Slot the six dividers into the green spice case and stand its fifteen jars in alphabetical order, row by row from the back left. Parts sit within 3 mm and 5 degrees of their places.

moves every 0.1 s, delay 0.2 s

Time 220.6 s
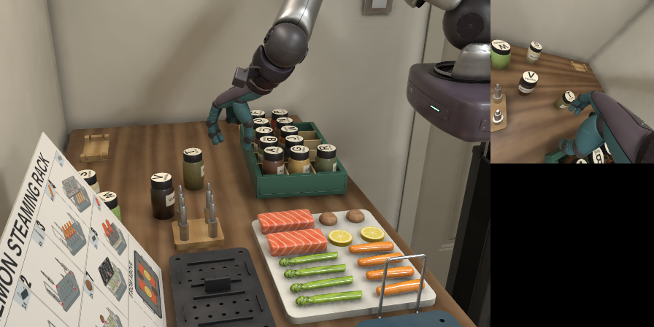C525 R488606500502600501417501556056t515511625i524582625m506582625r490540566l479539559e545505552

R427505484500492501500e475531479
R428506485500492501500e476533477
R428506485500492502500e476535474
R428506484499493502500e477538471
R428505484499493502500
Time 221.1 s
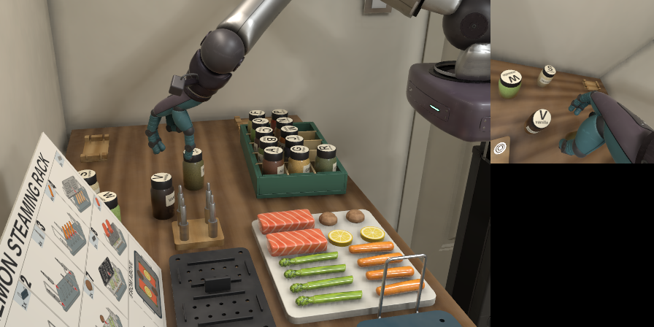C525 R459608494501600501412501548056t515511625i524582625m506582625r490540566l479539559e535518544

R428505484499493501500
R430505484500493501500
R439505486500494501500
R452504489500495501500
R470503493
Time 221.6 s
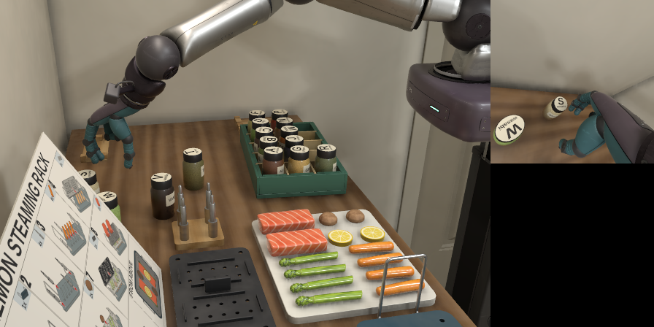C525 R431610488501600500408501539056t515511625i524582625m506582625r490540566l479539559e527534529

hold
hold
hold
R501499500500499501500
hold
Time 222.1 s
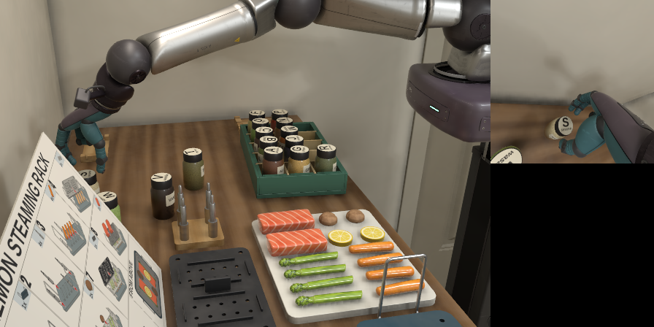C525 R423611486501600500407500537056t515511625i524582625m506582625r490540566l479539559e526540521

R501499501
R501500501t500505500i500495500m500495500
R500507501
R499514501i500495500m500495500
R499518501t500504500i500495500m500495500
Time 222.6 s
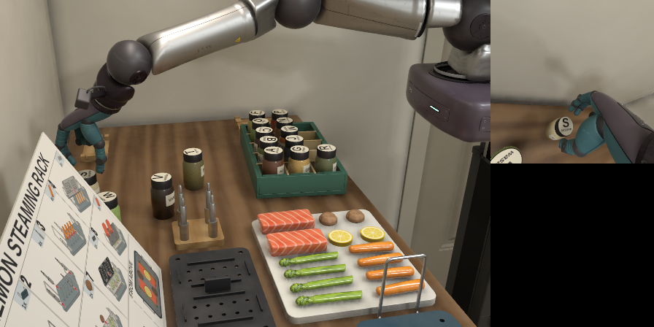C525 R423612486500600500407500536049t515514625i524578625m506579625r490540566l479539559e526541521

R500517501t500504500i500495500m500495500
R501512501t500504500i500495500m501495500
R501507501t500505500i500496500m501495500
Rt500505500i500496500m500495500
Rt500500499i500496501m500499500
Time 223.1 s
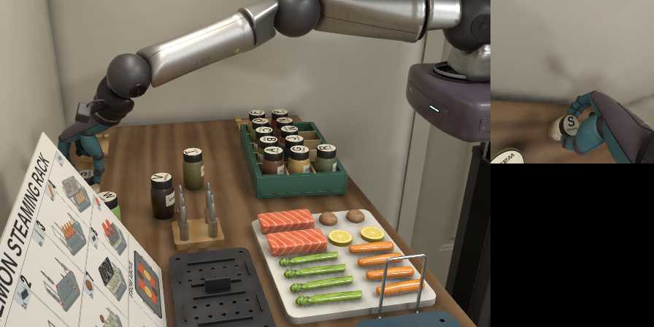C525 R422618486500600500407500536037t515519625i524571625m507572626r490540566l479539559e525544520

Rt500502499i499500500m500499499
Rt500508498i499498499m500496498
Rt501515497i499496498m500493498r500500497l500500498
Rt501518497i499493499m500492498l501500497
Ri499493499r500500497
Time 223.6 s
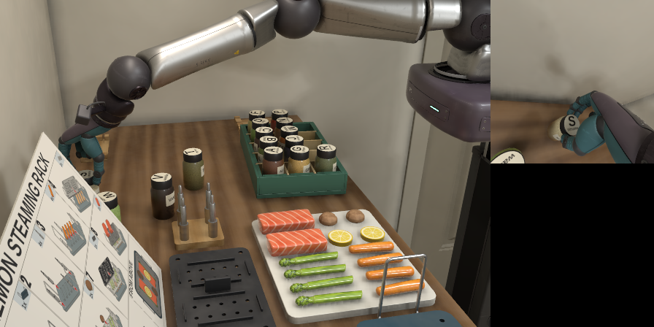C525 R422618486500600500407500536035t515521624i524570625m506571625r490540565l479539559e525545519

Rm499491498r500500497l501501497
R502492501i499492498r500500497
R503479501r500500497l500500498
R509462503r500501497l500500498
R517447506
